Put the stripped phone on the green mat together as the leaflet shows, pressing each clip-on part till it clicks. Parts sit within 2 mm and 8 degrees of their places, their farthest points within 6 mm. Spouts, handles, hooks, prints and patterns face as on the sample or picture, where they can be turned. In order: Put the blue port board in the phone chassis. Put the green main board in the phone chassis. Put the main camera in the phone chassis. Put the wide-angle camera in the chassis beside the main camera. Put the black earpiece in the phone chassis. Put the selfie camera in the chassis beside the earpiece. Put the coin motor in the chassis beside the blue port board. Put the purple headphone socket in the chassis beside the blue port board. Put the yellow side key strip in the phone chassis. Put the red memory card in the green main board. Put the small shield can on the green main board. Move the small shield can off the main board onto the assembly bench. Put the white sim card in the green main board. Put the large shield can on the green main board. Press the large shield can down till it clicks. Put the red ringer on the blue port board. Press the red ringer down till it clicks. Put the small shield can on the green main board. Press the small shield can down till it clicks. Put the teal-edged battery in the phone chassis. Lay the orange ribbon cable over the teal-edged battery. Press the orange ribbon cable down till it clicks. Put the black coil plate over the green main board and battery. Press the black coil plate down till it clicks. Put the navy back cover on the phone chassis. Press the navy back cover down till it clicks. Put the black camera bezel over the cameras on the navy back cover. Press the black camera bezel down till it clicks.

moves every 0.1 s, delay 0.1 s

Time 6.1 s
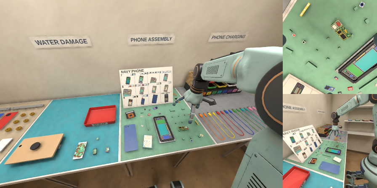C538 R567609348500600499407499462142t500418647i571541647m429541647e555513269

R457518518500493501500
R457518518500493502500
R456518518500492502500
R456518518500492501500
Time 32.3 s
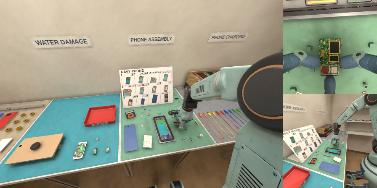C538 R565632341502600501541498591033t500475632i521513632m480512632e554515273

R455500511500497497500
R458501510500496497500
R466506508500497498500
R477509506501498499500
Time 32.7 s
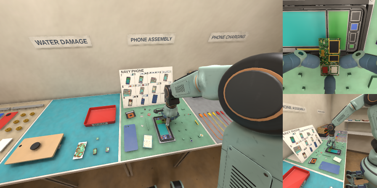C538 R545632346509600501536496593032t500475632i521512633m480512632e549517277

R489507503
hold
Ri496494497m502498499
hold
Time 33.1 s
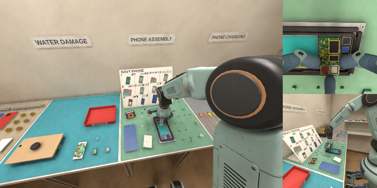C538 R539635347510600502535495594032t500475632i521512633m480512632e547518279

hold
R499500500
hold
R500500500
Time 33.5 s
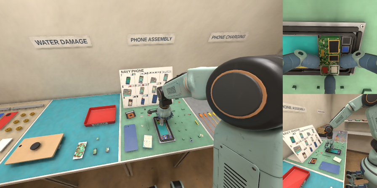C538 R539635347509600502535495594032t500475633i521512633m480511632e547518279

hold
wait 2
R501501500499501502500
R501502500499503504500
R501504500499502504500
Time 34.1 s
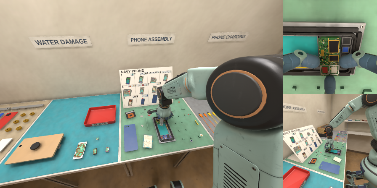C538 R539635347508600502535496593032t500475633i521512633m480511632e547518279

R501504500
R500504500500500500500
hold
hold
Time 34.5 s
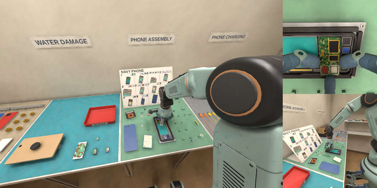C538 R539636347505600501537497593032t500475633i521512633m480511632e547519280

hold
Rt500502499i497497498m500499499
R500501500t500501500i499500500m501500500
Rt500498500i502501500m498501500
Rt500496500i504502500m496502500
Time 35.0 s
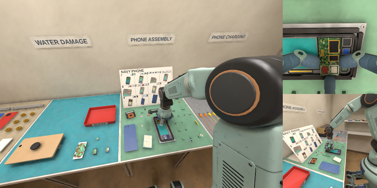C538 R539637347505600501537497593033t500475633i521512633m480511632e547519281

Rm496503500
Rt500498500m497502500
hold
hold
hold
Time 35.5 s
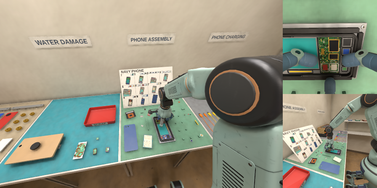C538 R539637347505600501537497593041t500471633i525514633m476514632e547519281

hold
R500498500
R500495500
R500493500
R500492500t500501500
hold
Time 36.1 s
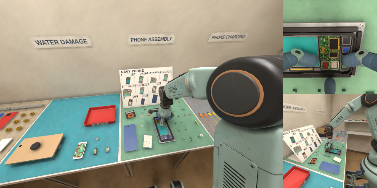C538 R539635347505600501537497593041t500471633i525514633m476514632e547518279

hold
R500500500
hold
R499499501t500506500i494497500m505497501
R493497507500498500500t500503499i495498498m503498499
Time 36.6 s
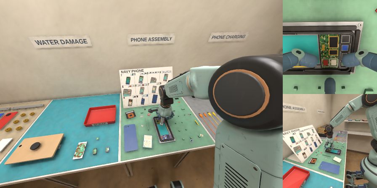C538 R539634347505600501537497593040t500472633i525514633m476514632e547518279

R485496514501496501500t500512493i483491489m516491490
R476498522502493501500t500503500i496497500m504497500
R469499528502491501500i498499502m502499502
R466500532502491501500t500499504i502501505m498501505
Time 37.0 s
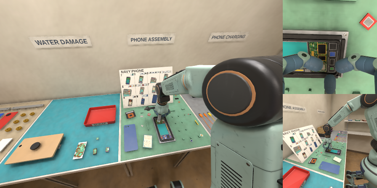C538 R531632355504600503530496595019t500480630i514508629m486508629e544522284

R465500533503491501500t500502501
R465501532503490502500t500507496i490494494m510494494
R467502531503490502500t500517488i478487481m522487481
R474506525502493501500t500500501i502501501m499501501
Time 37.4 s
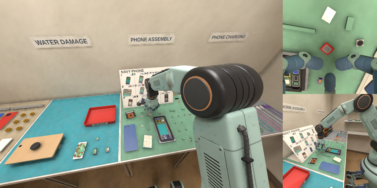C538 R518632367502600506518494598018t500482632i514508631m486508632e540527291

R483509516502495501500m492505506
R491507508
hold
hold
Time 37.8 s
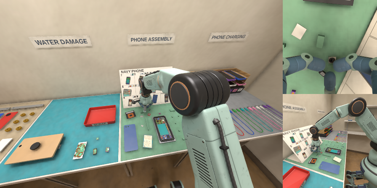C538 R509635375501600508510492599018t500482632i515508632m486508632e536533297

hold
R500501501
R499501502
R499502503500499499500
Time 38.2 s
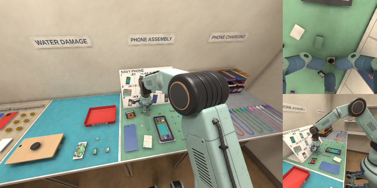C538 R509636376500600509510491599020t500482633i516509632m485509633e536534297

R499504502
R500505500
R500505500
R500505500
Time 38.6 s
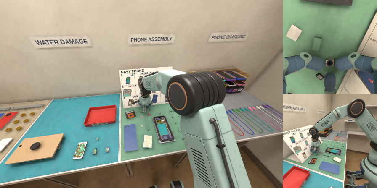C538 R509637376501600509509491599020t500482633i516509632m485509633e535535298

R500505500
R500505500
R500505500
R500505500
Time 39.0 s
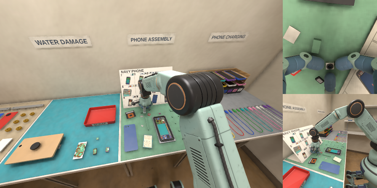C538 R509640376501600509509491599020t500482633i516509632m485509633e535536299

R500503500
R500502500
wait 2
Rt500505501i496498500m504497500
hold
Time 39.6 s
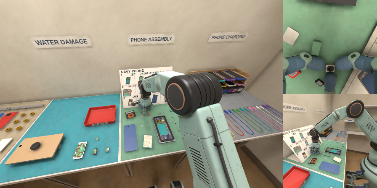C538 R509640376501600509509491599018t500483632i515509632m485509633e535536299

R500501500i496498500m504497500
Rt500504501i496498500m505498500
Rt500500499i498499498m503499498
Rt500501498i496497497m504498496
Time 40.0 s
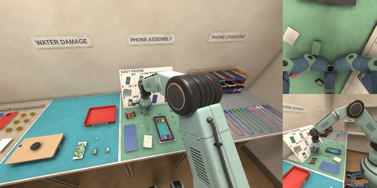C538 R509640376501600509509491599011t500488633i513508633m488506634e535536299

hold
Ri497498498
Rm503499499
hold
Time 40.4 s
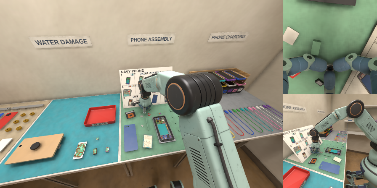C538 R509640376501600509509491599011t500486632i512507632m489506632e535536299

hold
R500497500
R501493499
R504486496500502501500
R509480489499504501500
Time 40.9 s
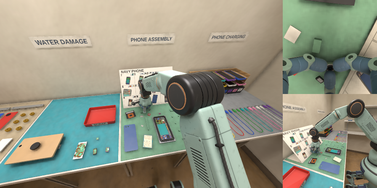C538 R510637375501600509510491599011t500487632i512507632m489506632e536534297

R519483476498508501500
R528491465496511501500
R532497461495513501500
R532501461495513501500
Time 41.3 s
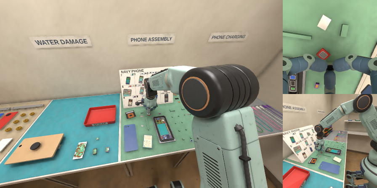C538 R519632364500600505523495597011t500487632i512507632m489506632e540527291

R525506469496510500500
R517510479497507500500
R509508489498504500500
hold
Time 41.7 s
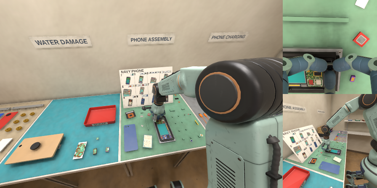C538 R528636352499600500536500593011t500487632i512507632m489506632e545521283

hold
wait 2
Rm502498498
hold
hold
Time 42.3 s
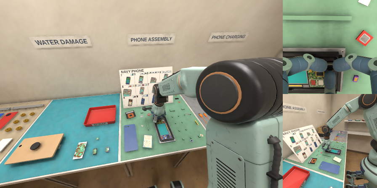C538 R528636352499600500536500593011t500487632i512507632m489506632e545521284

R500501500
R500503500
R500503500
R500502500
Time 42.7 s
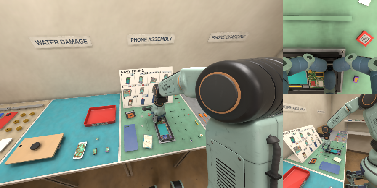C538 R528636352499600500536500593011t500486632i512507632m489506632e545521284

R500502500
R500501500
Rt500503498i498498499m501498499
hold
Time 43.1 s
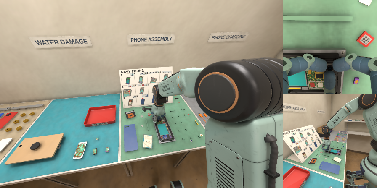C538 R528637352499600500536500593011t500486632i512507632m489506632e545522284

hold
Rt500501499i499499499m501499499
Rt500499500i500500499m500501500
Rt500498500i502501500m498502500
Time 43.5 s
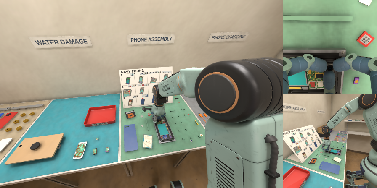C538 R528637352499600500536500593011t500487632i512507632m488505632e545522284

Rt500497500
Rm497502500
hold
hold
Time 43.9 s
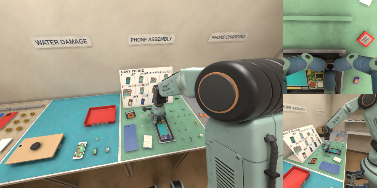C538 R528637352499600500536500593015t500484632i514507632m487507632e545522284

hold
R500498500i501501501
R500496500
R500493500t500500501
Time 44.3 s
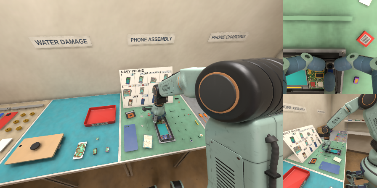C538 R528636352499600500536500593017t500484632i514508632m485508632e545521284

R500492500
R500495500
hold
hold
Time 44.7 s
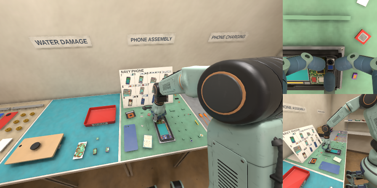C538 R528634352499600500536500593018t500483633i515508633m485508632e545521283

R508498494500499499500
R517496487500497499500
R526496479500494500500
R533498474500492500500
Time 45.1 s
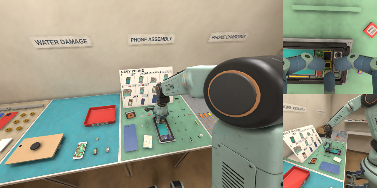C538 R535633346500600500532500595018t500484633i515508633m485508632e548518278

R536500472500492500500
R537500471500492500500
R537500471500492500500
R537500471500492499500
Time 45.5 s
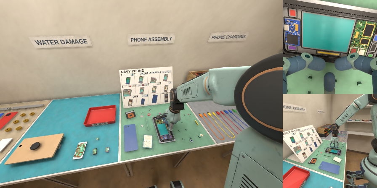C538 R549633336499600501521499598018t500484633i515508633m485508632e551514270

R537500471499492499500
R536500471499492499500
R537500471500491499500
R535501473500492499500
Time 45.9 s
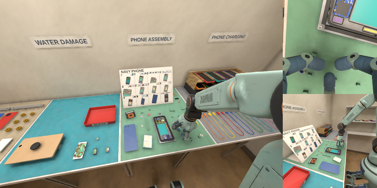C538 R567633321500600501507499600018t500484633i515508633m485508632e553510259

R527505479499494499500
R518509486499496499500
R509507494
R503503498
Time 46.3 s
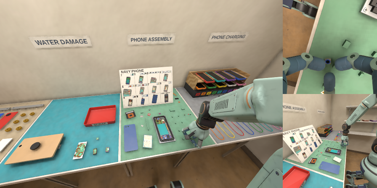C538 R576635315500600501500499600018t500484633i515508633m485508632e554510258

hold
R500500500500500500500
hold
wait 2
R501501501500501500500
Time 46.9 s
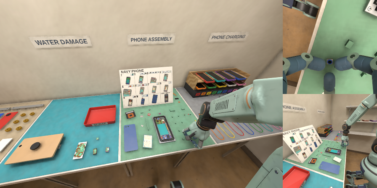C538 R576635315500600500500500600018t500484633i515508633m485508632e554510258

R501503501499502501500
R501505500
R501505500
R500505500
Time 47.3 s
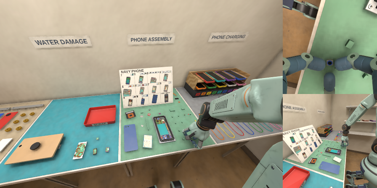C538 R577637315499600499502501600018t500484633i515508633m485508632e555510260

R500505500
R500505500
R500505500
R500504500
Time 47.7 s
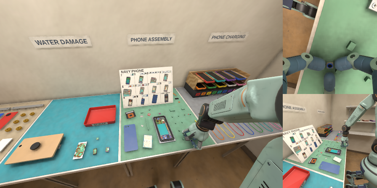C538 R577639315500600500502500600018t500484633i515508633m485508632e555511262

R500502500
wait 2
Rt500505500i496498500m504498500
hold
Rt500505500i496498500m504498500
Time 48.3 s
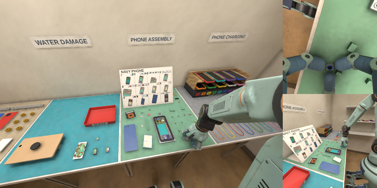C538 R577640315500600500502500600016t500484633i514508633m486508632e556511263

Rt500504500i496497500m504498500
Rt500504500i496497500m504498500
Rt500500499i499499499m501500499
R500501500t500502497i496498496m504498496
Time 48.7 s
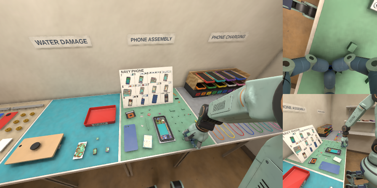C538 R577640315500600500502500600008t500489634i511506634m489506634e556511263

hold
Rm504498497
hold
hold
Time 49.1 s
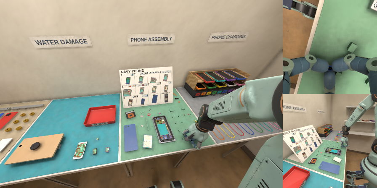C538 R577640315500600500502500600008t500489632i511506633m489506632e556511263

R500496500t500502499i496499498
R499492500
R496486503500501500500
R491482507500502500500
R481485517500504500500
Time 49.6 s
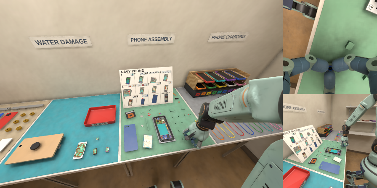C538 R576637315499600500503500600008t500489632i511506633m489506632e555510260

R470491525500507500500
R465496530500508500500
R464499531500508500500
R464501531500508500500
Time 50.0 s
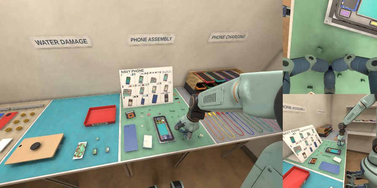C538 R563632326500600499513500599008t500489632i511506633m489506632e553511264

R463501531501508501500
R463500531501508501500
R464500531501508500500
R464501531501508500500
